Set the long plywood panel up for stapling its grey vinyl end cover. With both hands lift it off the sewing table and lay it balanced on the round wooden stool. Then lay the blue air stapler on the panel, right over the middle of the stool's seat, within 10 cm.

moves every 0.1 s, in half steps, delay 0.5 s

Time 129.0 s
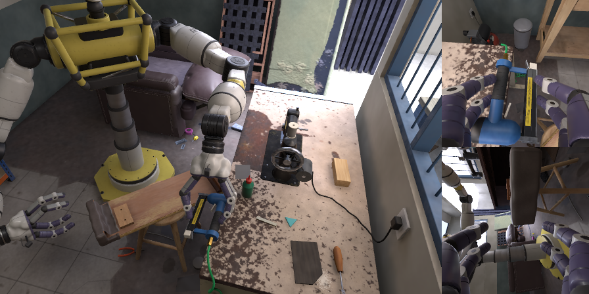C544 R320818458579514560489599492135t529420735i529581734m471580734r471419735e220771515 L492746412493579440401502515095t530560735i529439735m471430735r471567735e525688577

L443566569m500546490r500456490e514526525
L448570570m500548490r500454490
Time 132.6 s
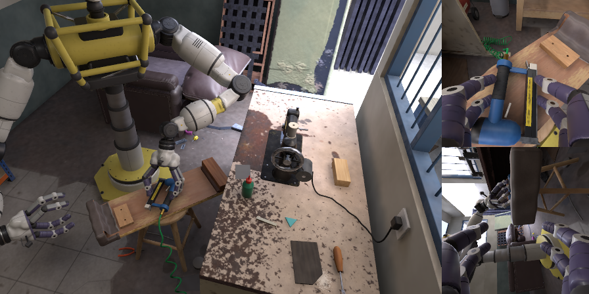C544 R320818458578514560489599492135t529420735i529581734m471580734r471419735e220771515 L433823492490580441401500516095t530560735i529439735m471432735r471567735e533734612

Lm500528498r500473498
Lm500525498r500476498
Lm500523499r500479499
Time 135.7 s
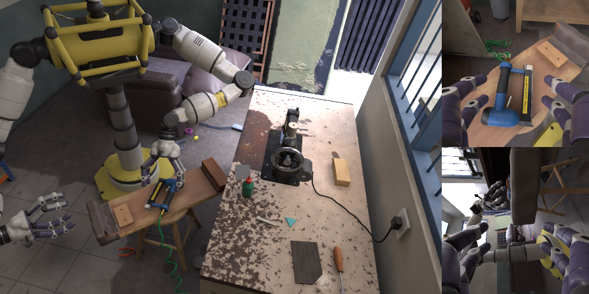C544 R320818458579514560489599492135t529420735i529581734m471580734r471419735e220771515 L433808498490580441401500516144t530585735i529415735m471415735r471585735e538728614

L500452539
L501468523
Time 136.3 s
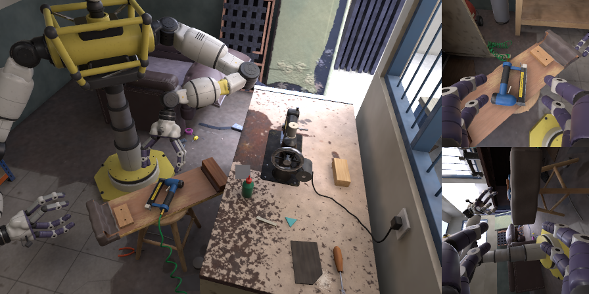C544 R320818458578514560489599492135t529420735i529581734m471580734r471419735e220771514 L434787512490580441401500516144t530585735i529415735m471415735r471585735e544717619

hold
hold
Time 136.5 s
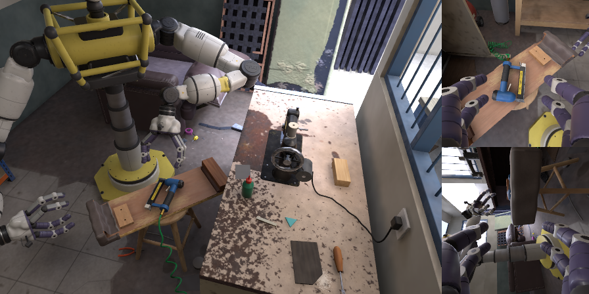C544 R320818458578514560489599492135t529420735i529581734m471580734r471419735e220771514 L434783515490580441401500516144t530585735i529415735m471415735r471585735e545715621

hold
hold
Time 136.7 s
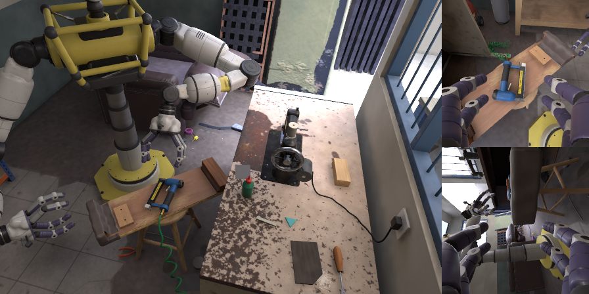C544 R320818458578514560489599492135t529420735i529581734m471580734r471419735e220771515 L434783515490581442401500516144t530585735i529415735m471415735r471585735e545716620

hold
hold
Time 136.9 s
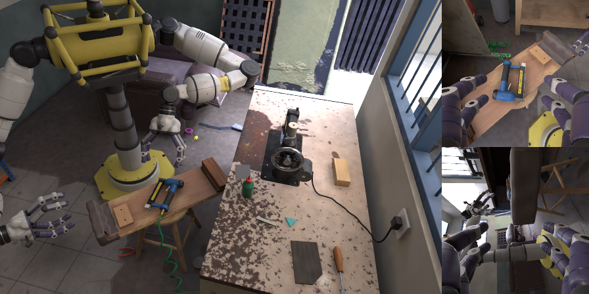C544 R320818458578514560489599492135t529420735i529581734m471580734r471419735e220771514 L434783515491581442401500516144t530585735i529415735m471415735r471585735e545715620

hold
hold
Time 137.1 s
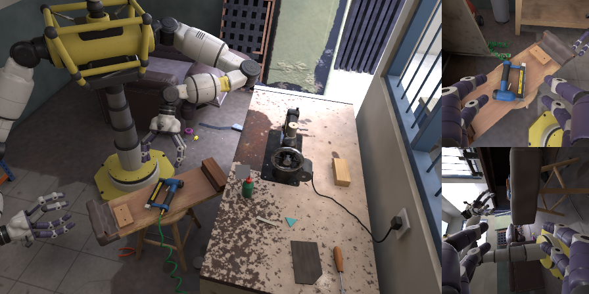C544 R320818458578514560489599492135t529420735i529581734m471580734r471419735e221771514 L434783515491581442401500516144t530585735i529415735m471415735r471585735e545715620

hold
hold
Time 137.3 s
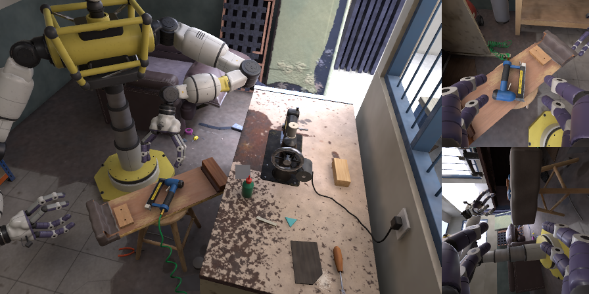C544 R320818458578514560489599492135t529420735i529581734m471580734r471419735e221771514 L434783515491581442401500516144t530585735i529415735m471415735r471585735e545715620

hold
hold
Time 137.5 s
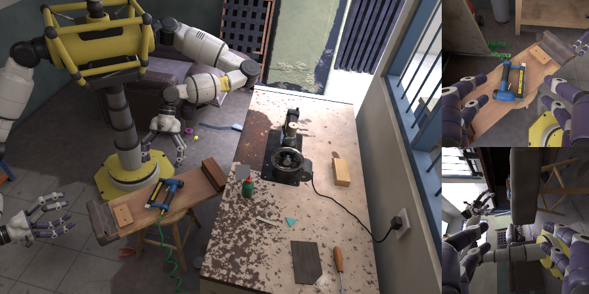C544 R320818458578514560489599492135t529420735i529581734m471580734r471419735e221771514 L434783515491581442401500516144t530585735i529415735m471415735r471585735e545715620

done
